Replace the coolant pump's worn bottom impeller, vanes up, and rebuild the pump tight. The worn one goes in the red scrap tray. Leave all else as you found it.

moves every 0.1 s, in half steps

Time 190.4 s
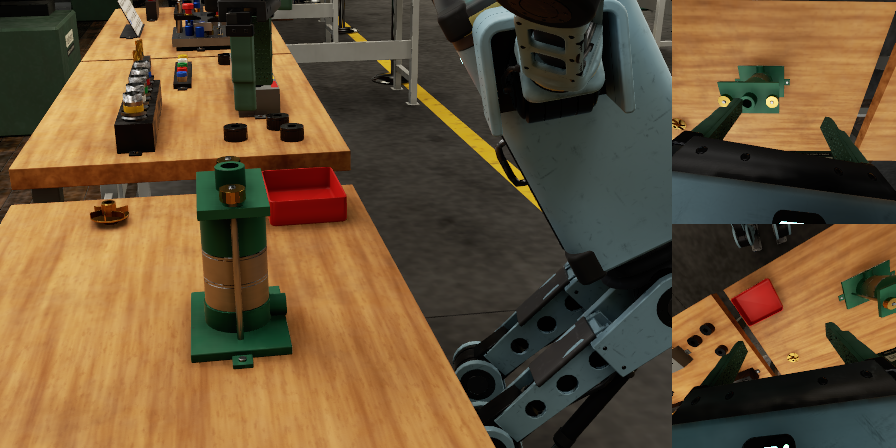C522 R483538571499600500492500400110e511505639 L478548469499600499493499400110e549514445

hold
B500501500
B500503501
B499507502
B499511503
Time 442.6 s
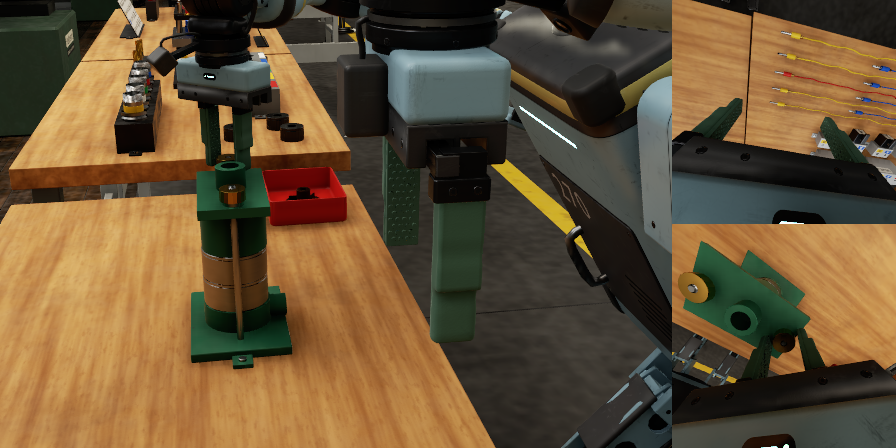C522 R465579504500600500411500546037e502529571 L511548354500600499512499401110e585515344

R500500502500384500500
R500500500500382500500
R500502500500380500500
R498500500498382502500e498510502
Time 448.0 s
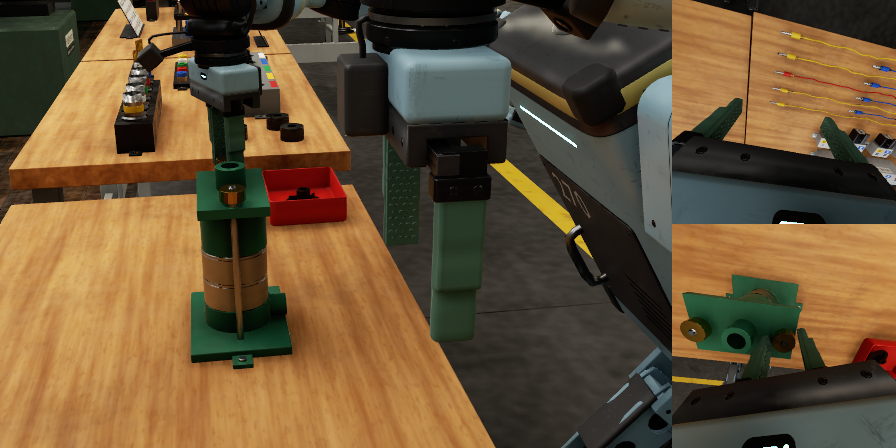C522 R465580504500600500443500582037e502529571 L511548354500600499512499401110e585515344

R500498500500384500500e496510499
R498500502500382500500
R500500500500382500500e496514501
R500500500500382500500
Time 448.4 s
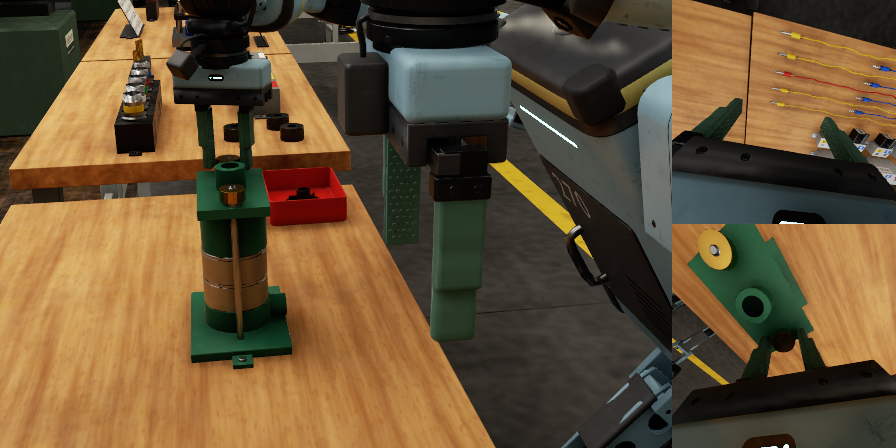C522 R465579504500600500400500508037e501532571 L511548354499600499512499401110e585515344

R500500500498384500500e498510502
R500500500498384500500
R500500500500382502500
R500500500500382502500
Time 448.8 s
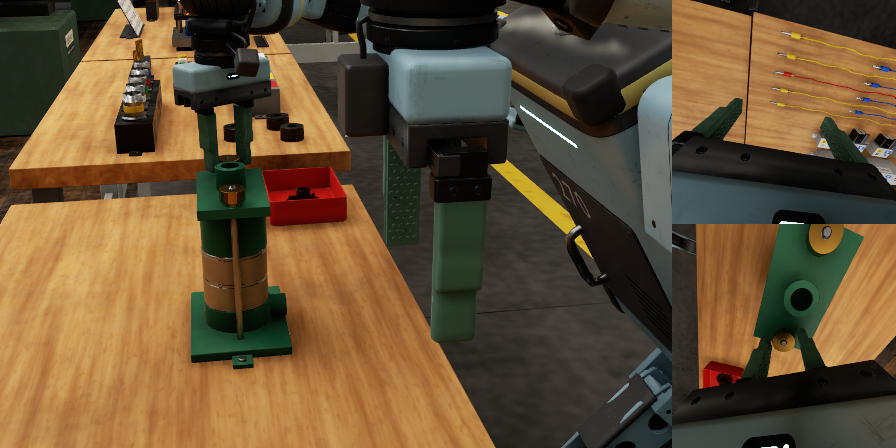C522 R465579504500600500431500427037e500535572 L511548354499600499512499401110e585515344

R500500500500382500500e498512502
R500500500500382500500
R500500498500382500500e498508500
R500502500500382500500
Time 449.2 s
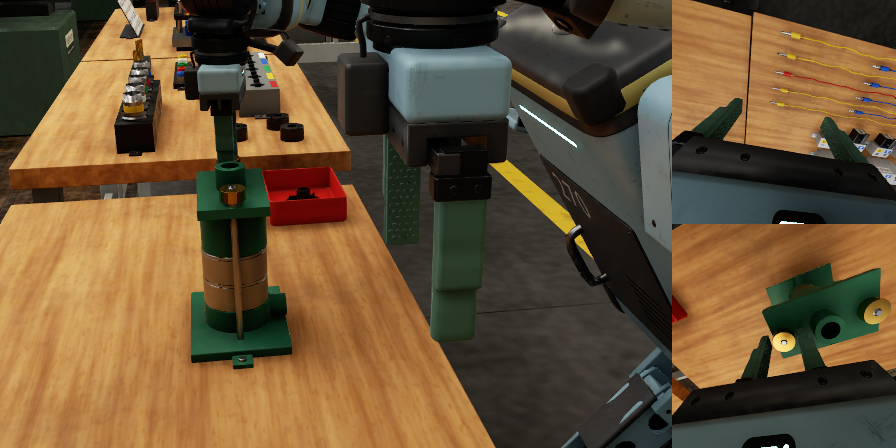C522 R465579504500600500514500401037e499538571 L511548354499600499512499401110e585515344

R500500500500388500487
R500500500500464500500
R500500500500556500500e503490503
R500500500500606500492
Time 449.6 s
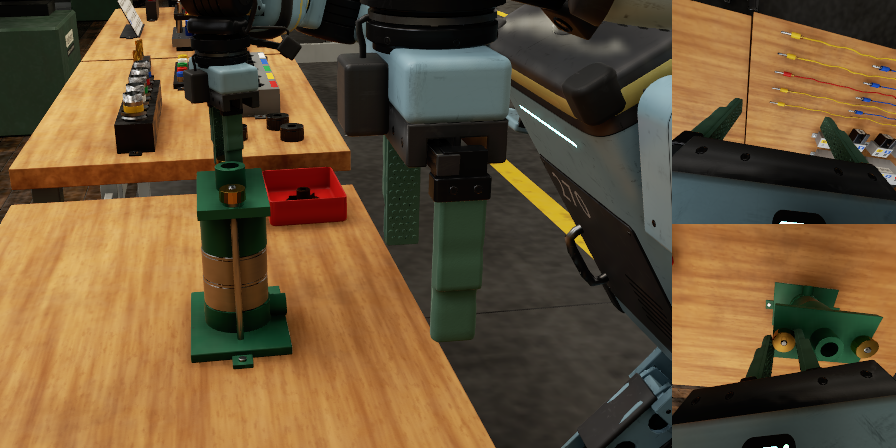C522 R465579504500600500538500407029e499539571 L511548354499600499512499401110e585515344

R500500500500616500492
R500502500500618498500
R500502500500618498500e504482499
R500502500500618498500
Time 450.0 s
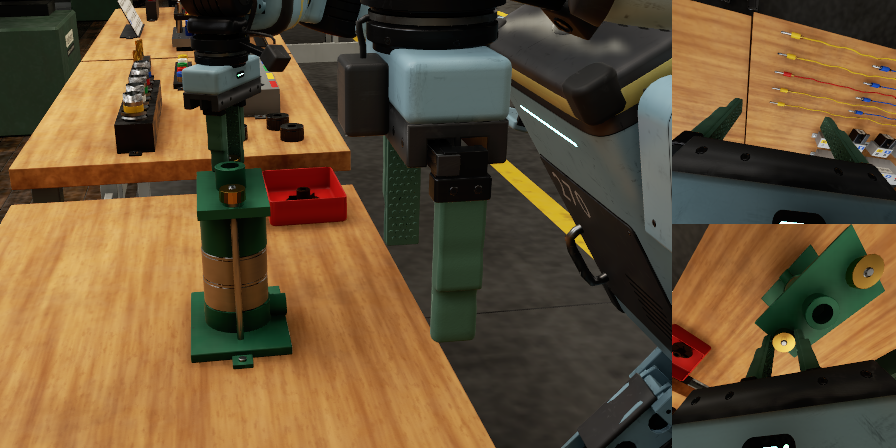C522 R465579504500600500452500412029e500536572 L511548354500600499512499401110e585515344

R500502500502618498500
R500502500502618498500
R500502500502618500500
R500502500500620498500e504484499
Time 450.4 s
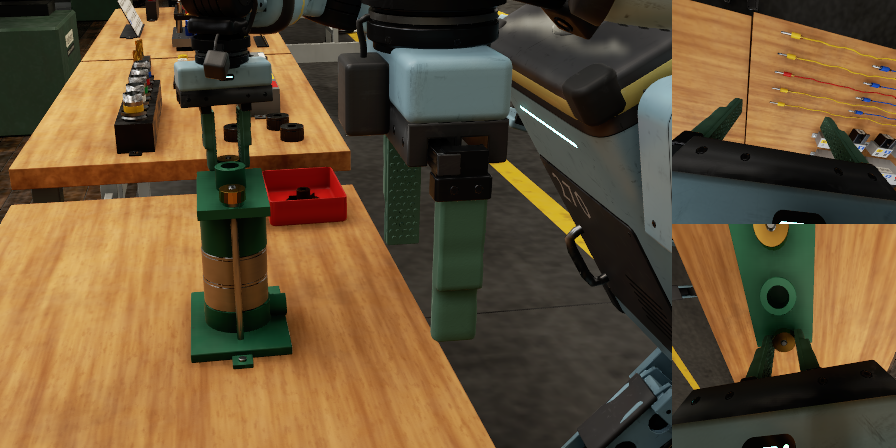C522 R465580504500600500401500484029e501534572 L511548354499600499512499401110e585515344

R500502500500618498500
R500502500500616498500
R500502500502618498500e505480495
R500502500500618498500
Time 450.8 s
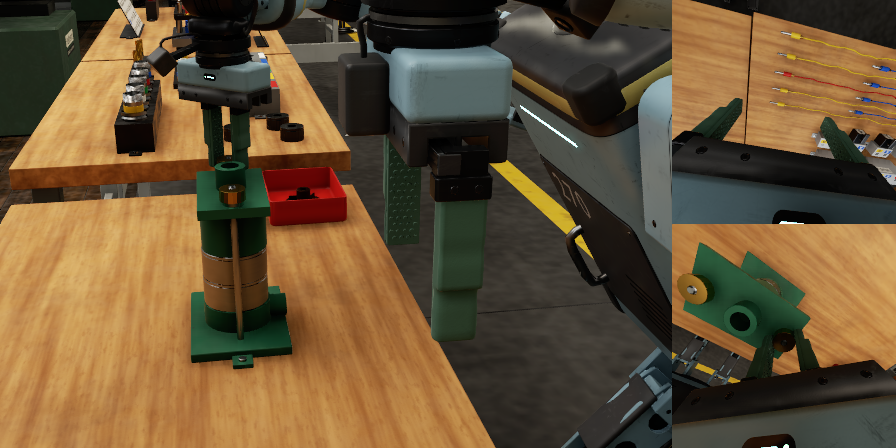C522 R465580504500600500425500567029e502529571 L511548354499600499512499401110e585515344

R500502500500618498500
R500502500500618498500
R500502500500618498500e507478495
R500502500500620498500
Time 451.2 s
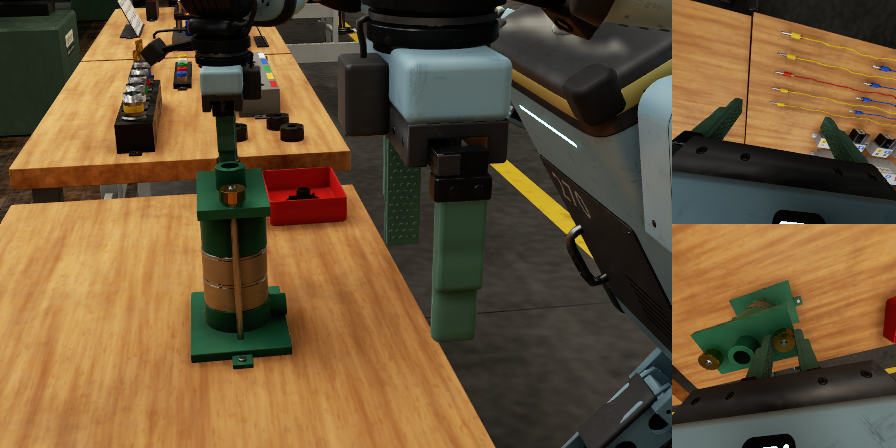C522 R465580504500600500505500600029e503526571 L511548354499600499512499401110e585515344

R500502500500620498500
R500502500500618498500
R500502500502616498500
R500502500502618498500e510474492
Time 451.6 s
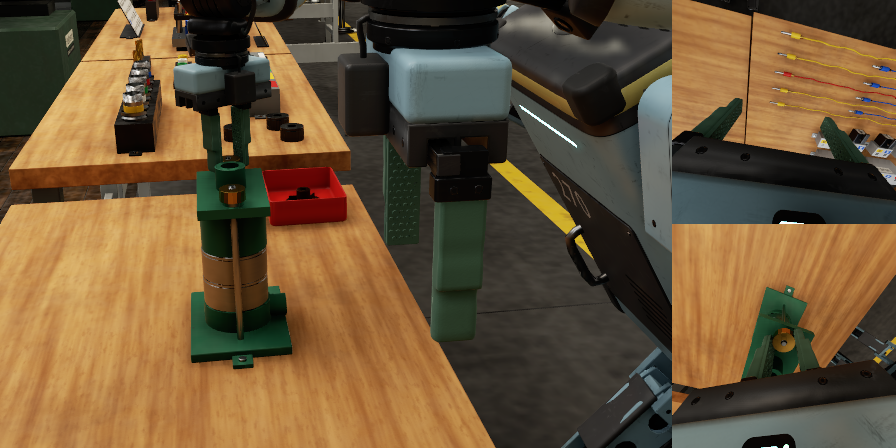C522 R465580504500600500581500559029e504522570 L511548354499600499512499401110e585515344

R500502500502616498500
R500502502502578498500
R500502502500530498500
hold
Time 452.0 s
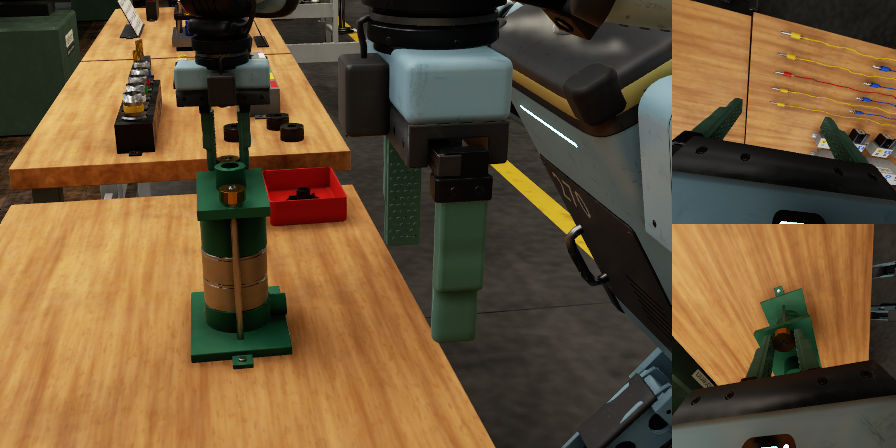C522 R465580504500600500600500505029e506518569 L511548354499600499512499401110e585515344

hold
R500502500500450500510
R500502500500400500508
R500502500500382500500
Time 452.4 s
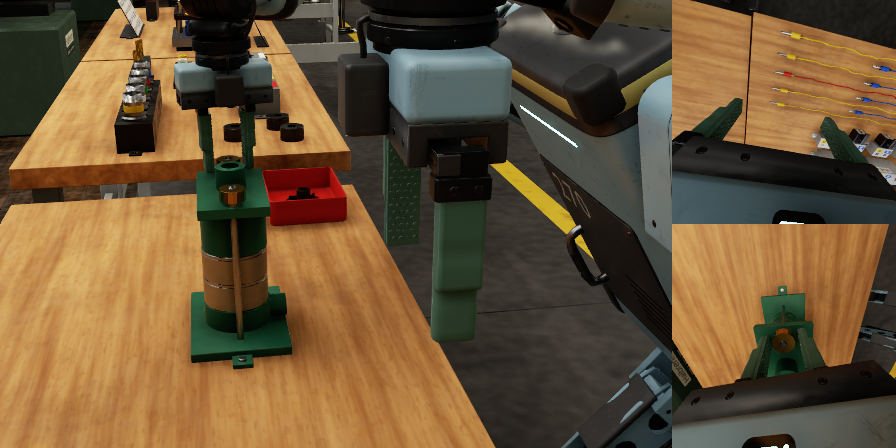C522 R465580504500600500592500540038e505521570 L511548354499600499512499401110e585515344

R498498500500382500500e493518505
R500498500500382502500
R500500500500382502500
R500500500498382500500e495518505
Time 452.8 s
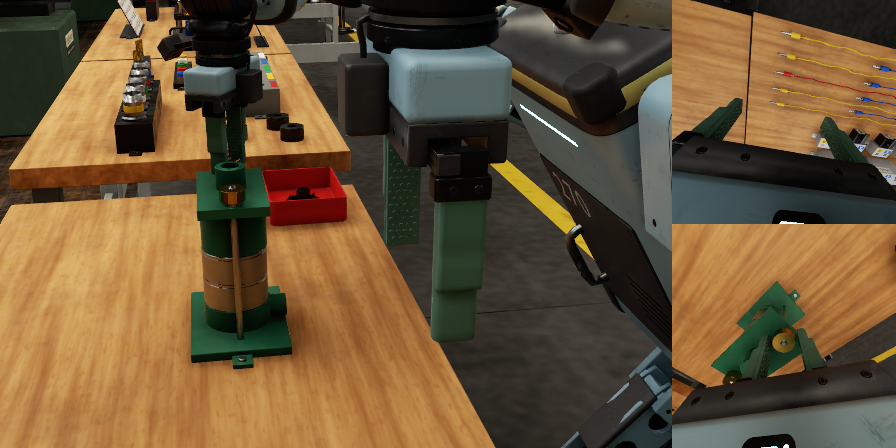C522 R465580504500600500525500597037e503525571 L511548354499600499512499401110e585514344

R500500500500384500500
R500500500500382500500
R500500500500382500500
R500500500498382500500e497512503
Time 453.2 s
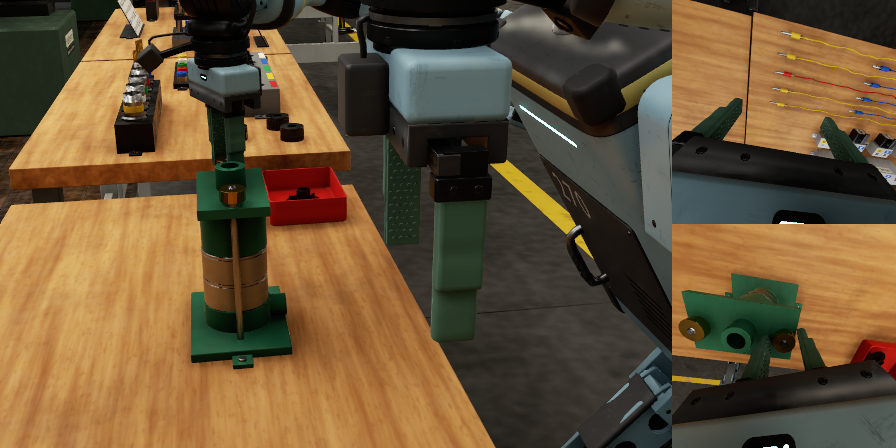C522 R465580504500600500441500580037e502530571 L511548354499600499512499401110e585515344

R500500500498382502500
R500498500500382502500
R500500500500382500500
R500500500500382500500e498510502
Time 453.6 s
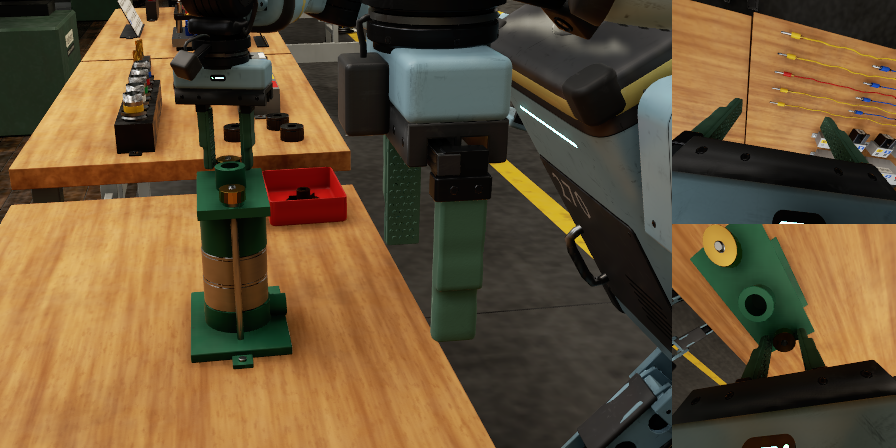C522 R465580504500600500400500504037e501533571 L511548354499600499512499401110e585515344

R500500500498382500500
R500498500500382500500
R500500500500382502500
R498500500498380502500e498510502
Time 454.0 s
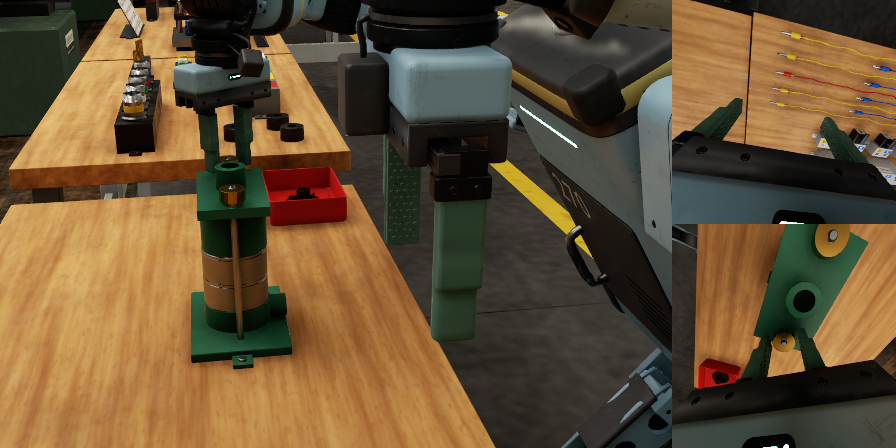C522 R465580504500600500435500424037e500536572 L511548354499600499512499401110e585515344

R500500502500382500500
R500500500500384500500
R500502498500382500500
R500502500500382500500e498508500
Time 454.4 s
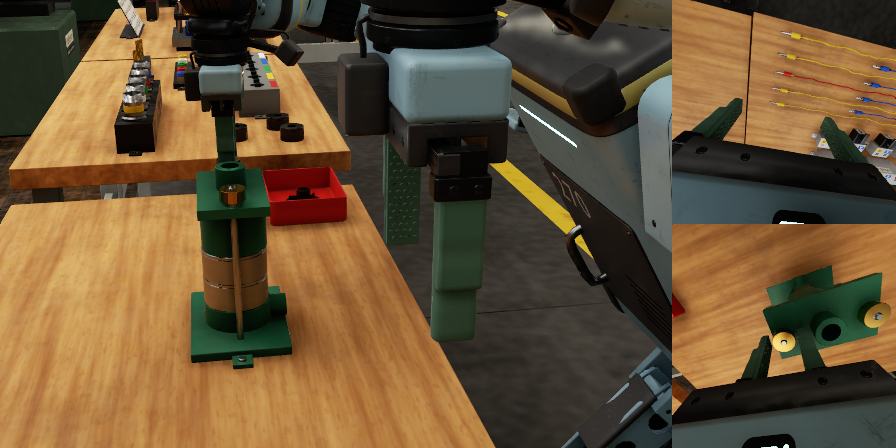C522 R465580504500600500518500402037e499539571 L511548354499600499512499401110e585515344

R500500500500398500483
R500498500500480500500
R500500500500564500500
R500500500500604500500e503490503
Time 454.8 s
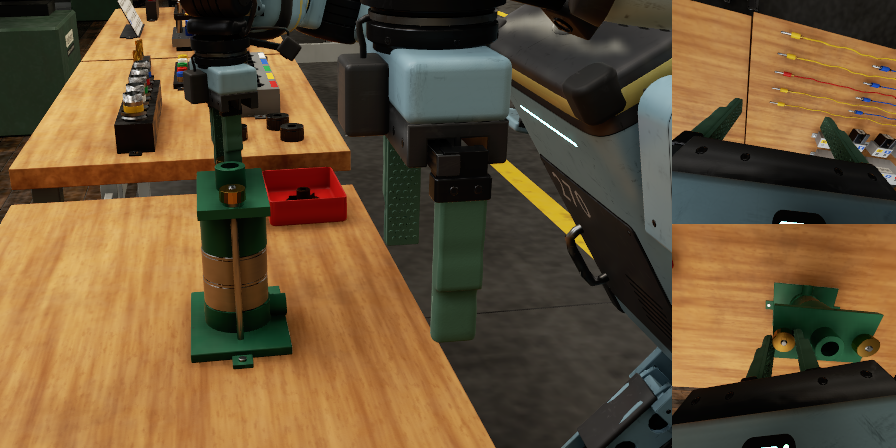C522 R465580504500600500535500406028e499539571 L511548354499600499512499401110e585515344

R500502500500612500500
R500502500500614500500
R500502500500614498500e504482499
R500502500500614498500
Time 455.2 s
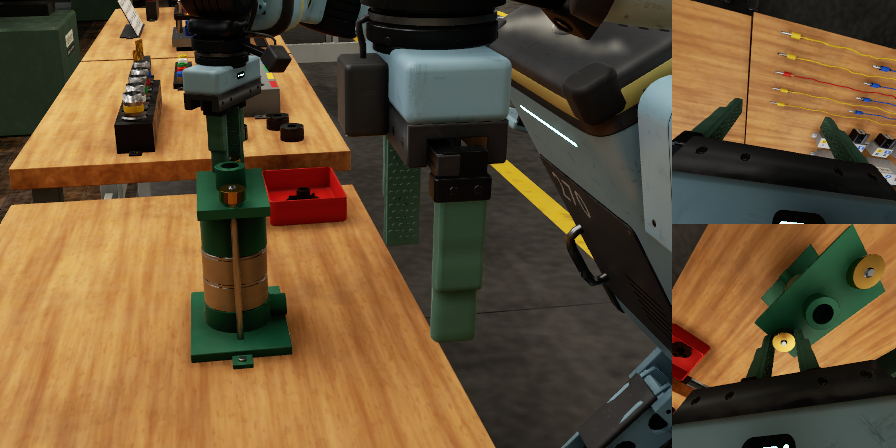C522 R465580504500600500453500412028e500536572 L511548354500600499512499401110e585515344

R500502500502612498500
R500502500502612498500
R500502500500612498500
R500502500500612498500e504484499
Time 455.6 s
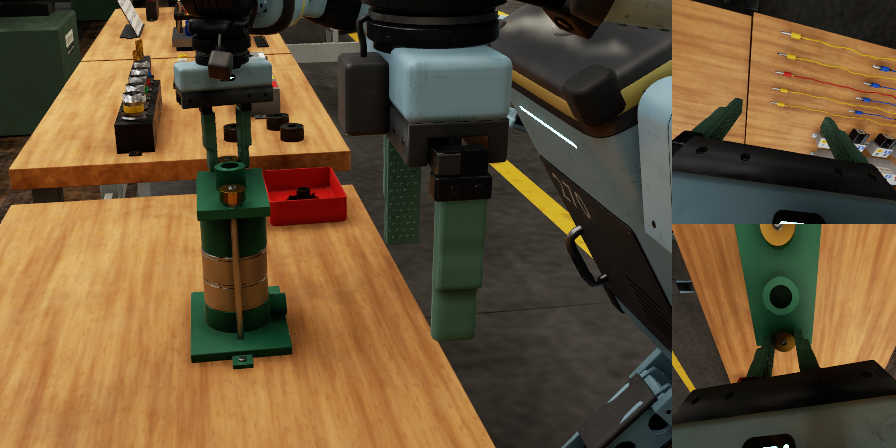C522 R465580504500600500402499478028e500534572 L511548354499600499512499401110e585515344

R500502500500612498500
R500502500500614498500
R500502500500612498500
R500502500500612498500e505482497
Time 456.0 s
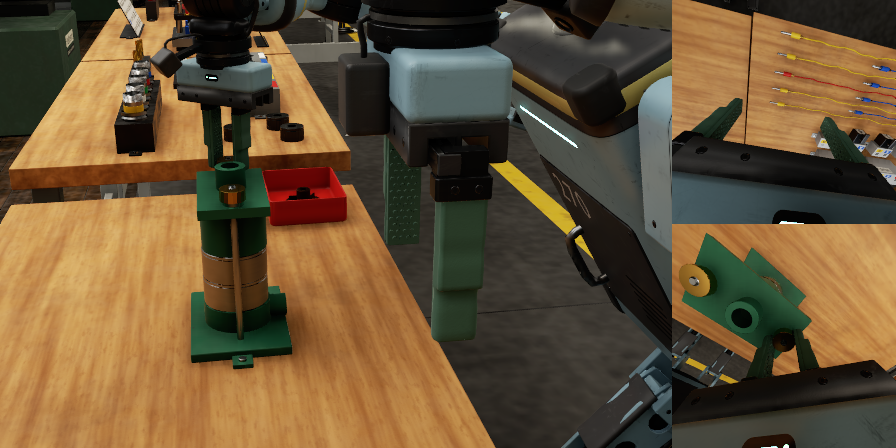C522 R465580504499600500419499559028e502531572 L511548354499600499512499401110e585515344

R500502500501604496500
R500502500500566498500
R498502500500522498500
hold
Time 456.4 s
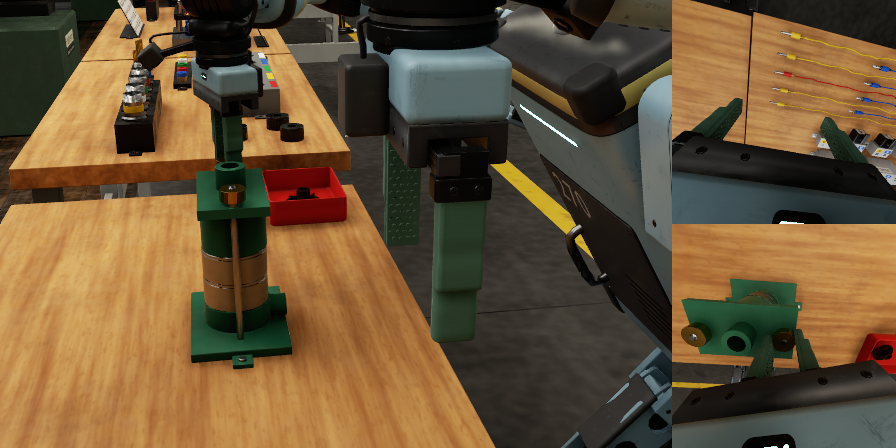C522 R465580504500600500458500591028e502528571 L511548354499600499512499401110e585515344

hold
R500502500500516500500
R500502500500530500500
R500502500500536500500
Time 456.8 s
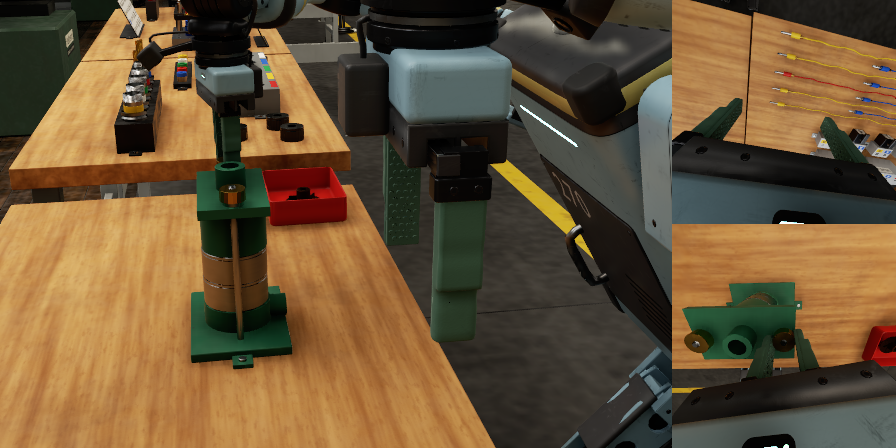C522 R465580504500600500468500595028e502528571 L511548354499600499512499401110e585515344

R498502500500536500500
R498502500500536500500
R498502500500536500500
R500502500500536500500
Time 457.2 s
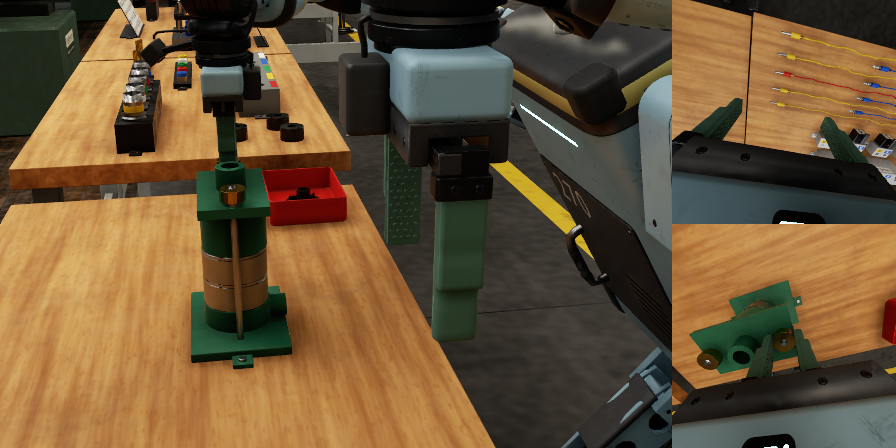C522 R465580504500600500495500600028e502527571 L511548354499600499512499401110e585515344

R500502500500538500500e504490499
R500502500500538500500
R498502500500536500500
R498502500500536500500
